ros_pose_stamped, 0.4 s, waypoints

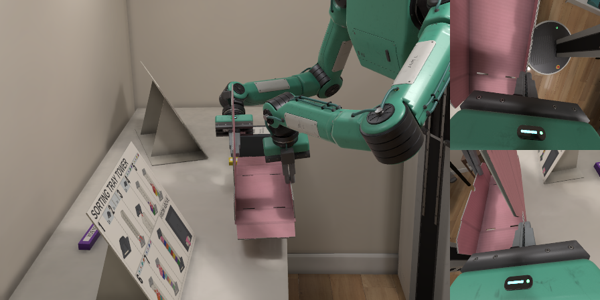R 465 -208 130, 24 78 -58, 96 -30 -1, 2. L 402 60 142, -19 -23 -95, -95 31 11, 3. Base. Camera 1017 1600 812, -26 -90 -34, -96 29 -3
right_pose: {position: {x: 0.4651, y: -0.2084, z: 0.1301}, orientation: {x: -0.717, y: -0.526, z: -0.366, w: 0.274}}
right_gripper: {position: 0.0021}
left_pose: {position: {x: 0.4022, y: 0.0600, z: 0.1416}, orientation: {x: 0.587, y: -0.795, z: 0.039, w: 0.146}}
left_gripper: {position: 0.0025}
base: {forward: 0.0000, left: 0.0000, turn_left: 0.000}

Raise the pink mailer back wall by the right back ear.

right_pose: {position: {x: 0.5167, y: -0.2059, z: 0.1056}, orientation: {x: -0.744, y: -0.447, z: -0.202, w: 0.454}}
right_gripper: {position: 0.0000}
left_pose: {position: {x: 0.4378, y: 0.0541, z: 0.1107}, orientation: {x: 0.617, y: -0.714, z: -0.156, w: 0.292}}
left_gripper: {position: 0.0000}
base: {forward: -0.0001, left: 0.0000, turn_left: 0.000}
